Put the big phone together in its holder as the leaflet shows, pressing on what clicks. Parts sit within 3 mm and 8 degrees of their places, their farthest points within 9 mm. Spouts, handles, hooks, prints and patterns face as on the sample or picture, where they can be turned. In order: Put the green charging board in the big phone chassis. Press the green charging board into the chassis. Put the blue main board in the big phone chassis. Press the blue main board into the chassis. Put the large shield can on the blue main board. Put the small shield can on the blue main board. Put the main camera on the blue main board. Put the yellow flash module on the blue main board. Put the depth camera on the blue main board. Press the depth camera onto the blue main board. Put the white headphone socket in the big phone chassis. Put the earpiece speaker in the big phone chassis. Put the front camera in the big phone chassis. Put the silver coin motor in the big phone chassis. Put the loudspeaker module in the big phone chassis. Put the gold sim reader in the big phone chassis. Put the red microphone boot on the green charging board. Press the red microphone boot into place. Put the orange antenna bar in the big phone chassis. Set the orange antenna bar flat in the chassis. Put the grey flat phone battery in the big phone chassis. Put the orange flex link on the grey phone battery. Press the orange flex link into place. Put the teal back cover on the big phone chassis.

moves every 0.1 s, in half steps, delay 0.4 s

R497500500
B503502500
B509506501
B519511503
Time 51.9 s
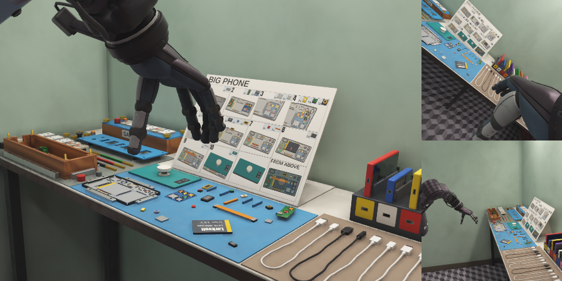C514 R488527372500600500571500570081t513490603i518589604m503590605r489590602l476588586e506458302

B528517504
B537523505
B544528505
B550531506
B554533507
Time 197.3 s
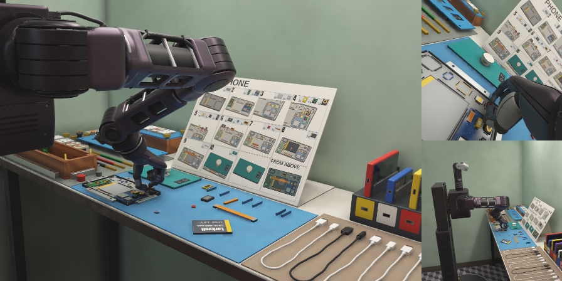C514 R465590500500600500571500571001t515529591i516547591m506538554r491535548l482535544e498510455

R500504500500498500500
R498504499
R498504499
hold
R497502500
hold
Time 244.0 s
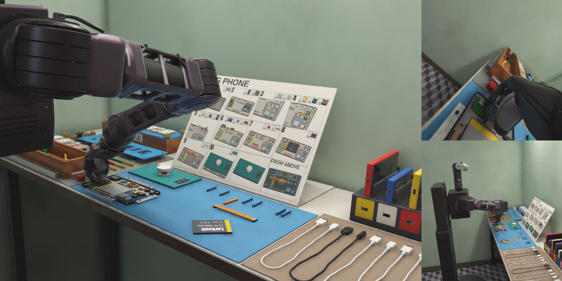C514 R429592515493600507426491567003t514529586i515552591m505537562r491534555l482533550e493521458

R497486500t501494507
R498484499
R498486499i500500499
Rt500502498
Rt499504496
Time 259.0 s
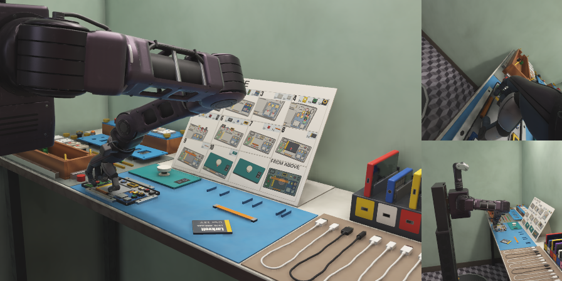C514 R437590498499600500420499560030t513510591i513568592m505536562r492534555l482532550e504518449

R500494500488510508500
R500494500489506507500
R500496500493504505500
R497500500
R497504500
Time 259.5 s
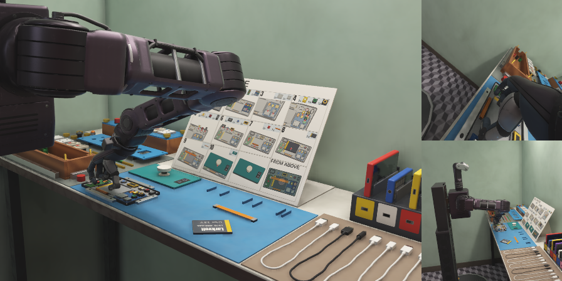C514 R437589498493599491424500565031t512509591i513570592m505536562r492534555l482532550e504517449

R498504499500500500500
hold
hold
hold
R497500500
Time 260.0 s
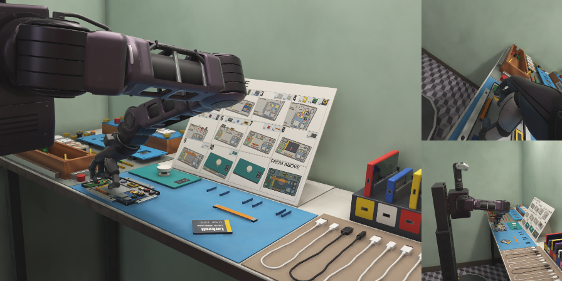C514 R437589498489598487426501567031t512509591i513570592m505536562r492534555l482532550e504518448

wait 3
R497504500
R496506499
R496508499
R497508497
R498508499
R500506500
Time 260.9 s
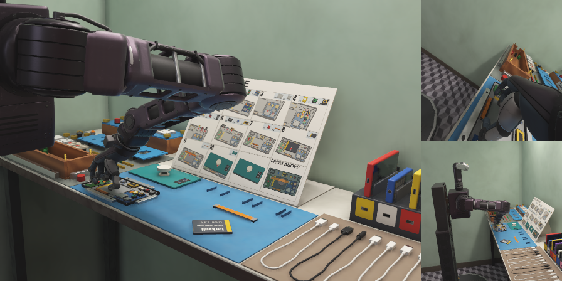C514 R437589498489598486426501567031t512509591i513570592m505536562r492534555l482532550e504518448

R499504502
R497504500
hold
hold
hold
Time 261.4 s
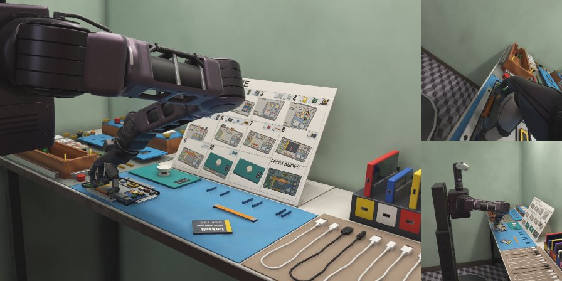C514 R437591498489598487426501567031t512509591i513570592m505536562r492534555l482532550e504520448

Rt501505500i501495500
hold
Ri501495500
Rt500499500i500495500
Rt500501500i500499500
Rt500504499i500497499m500500499r500500499
Rt500507499i500497499m500500497r500500497l500500498
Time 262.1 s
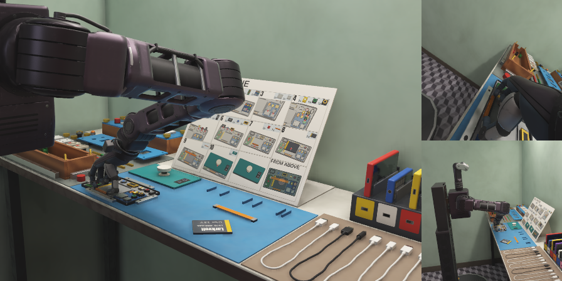C514 R437592498489598486426501567028t513511591i514566592m505536562r492534555l482532550e504520448

Ri500496499l501500498
Rt501505499m500500497
Rm500500497r500500498l501500498
Rr500500498
hold
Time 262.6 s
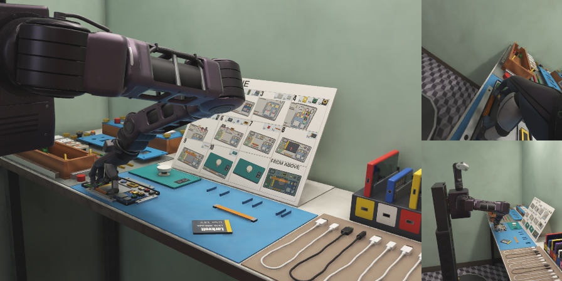C514 R437592498489598486426501567027t513511591i513565592m505536561r492534553l482533549e504520448

Rm500500497r500500498l500500498
R497498500501500498500
R497496500507500495500
R496494499510500490500e504502495
R497490497516500487500
R498492499516500487500t500504499i500497499m500501500r499501499l500501500
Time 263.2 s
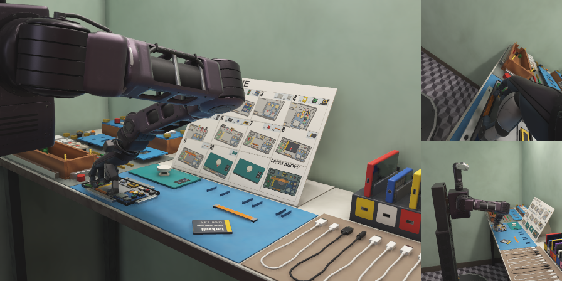C514 R437592498489598487426501567027t513511591i513565592m505537556r492534550l483533545e504520448

R498492499513498487500
R498496499508498494500i501496499l500501500
R498500499503500497500r500501500l500501500
R497504500
hold
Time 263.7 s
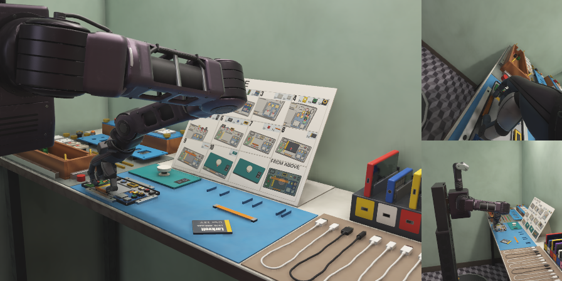C514 R437590498498600498426500567025t513513591i513564592m505537555r492534549l482533545e505520447

hold
hold
hold
hold
R500502500500502500500
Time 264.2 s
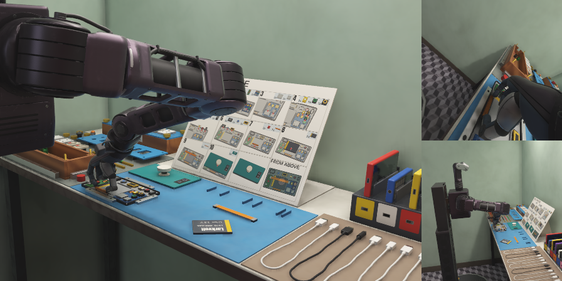C514 R437590498500600500426500567025t513513591i514564592m505537555r492535549l482534545e505521447

R500504503500506500500
R500504503
R499504502
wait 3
Rt500502500i500498500
Rt500501500i500500501
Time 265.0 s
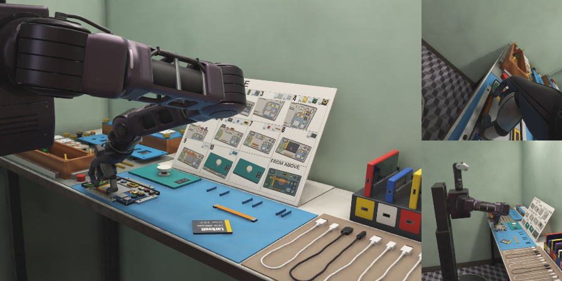C514 R438591498500600500427500569025t513513591i514564591m505537555r492535549l482534545e505522447

Rt500498500i500502500
R497502500t499496500i500504500
hold
Rt500499500m500499503r500499502l500500501
Ri499501500m500500505r500499504
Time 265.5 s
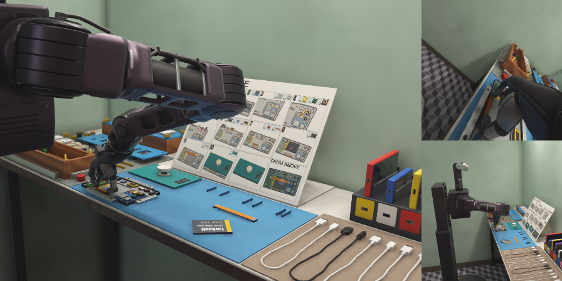C514 R438591498500600500427500569025t513513591i514564592m505537555r492535549l482534545e505522447

Rm500499506r500500503l501498503
R498498499r500500503
R498496499m500500503l500499503
Rr500500502
R499496502r500500502
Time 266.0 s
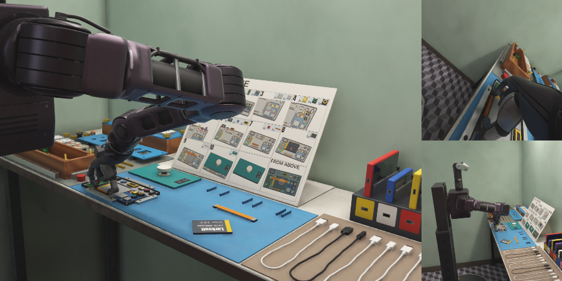C514 R437591498500600500427500569029t513510591i514568592m505537557r492534551l482534545e505523447

R499496502l500500501
R497496500
hold
hold
hold
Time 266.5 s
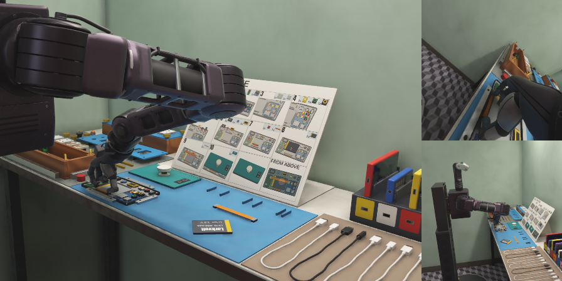C514 R438591498500600500427500569029t513510591i513568592m505537562r492534555l482533549e505522447

R503486497501502498500t500494505i500508507
R509472492500504497500t500493506
R534470474495512496500
R561478457492522494500
R580486444492528494500
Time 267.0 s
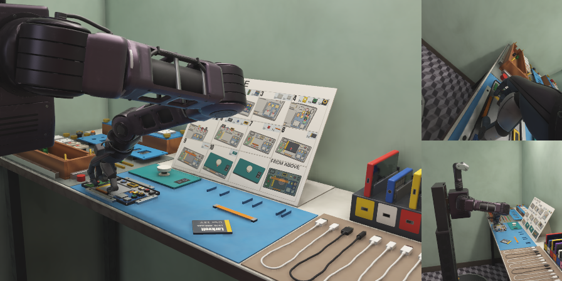C514 R437590498500600500427500569030t513510591i513568592m505537562r492534555l482533549e505522447

R587492439492528494500
R589498436494528495500
R588498438494530495500e542484405
R586500436496530499500
R588500438498530499500
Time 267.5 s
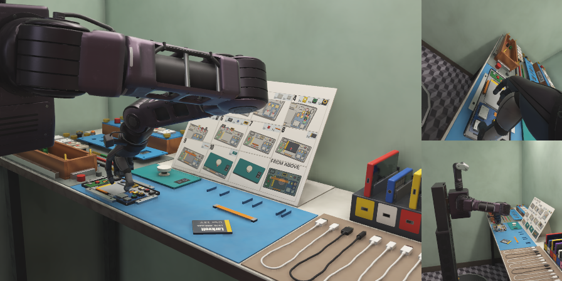C514 R451584489504600495440506580040t513504597i513576598m505537562r492534555l482533549e513518436

R589502436500528500500
R589502436504530501500
R586502436507528501500
R585502438507528501500
R575502447509524502500
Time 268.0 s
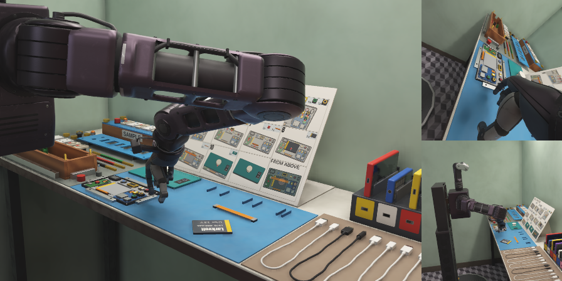C514 R475584472504600491464509593040t513504597i513576598m505537562r492534555l482533549e523515410

R563504456507522501500e483490424
R544508469506516499500e487492450
R525512482503510500500
R509512492
R503506500
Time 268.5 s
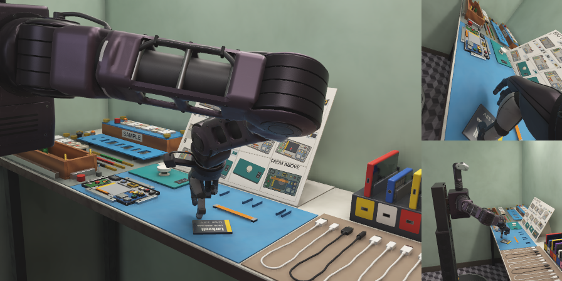C514 R497585456500600498487502599040t513504597i513576598m505537562r492534555l482533549e522514379

R499502502501500498500
hold
hold
R499500502
hold
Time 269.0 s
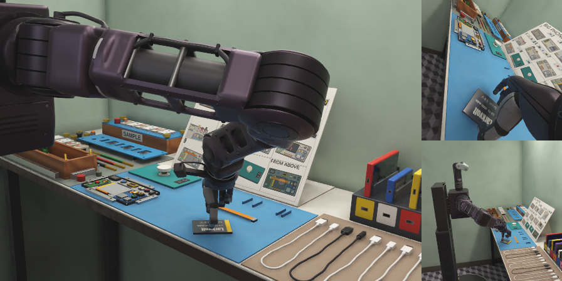C514 R502587453500600500493500600040t513504597i513576598m505537562r492534555l482533549e520513372

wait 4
R497500503
hold
hold
hold
R497506500
R497514500
R499516502
